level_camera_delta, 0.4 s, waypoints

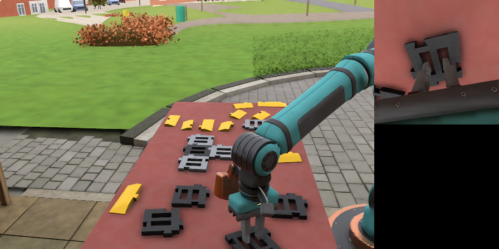R 139 573 696, 0 100 0, -92 0 -38, 25. Base. Camera 1407, -1 37 93, 100 4 0

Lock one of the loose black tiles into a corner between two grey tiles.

R500519501499501501500 B500500500
